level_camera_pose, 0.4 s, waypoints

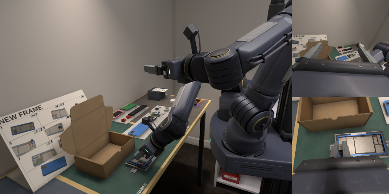R -49 492 699, -60 73 33, 49 0 87, 11. L 52 101 609, -49 7 87, 87 -10 49, 110. Camera 549, -1 32 95, 100 4 0
R488623425440573533549500587011 L513525402451507587587490549110

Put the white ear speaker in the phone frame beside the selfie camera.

R488624425440573533549500587009
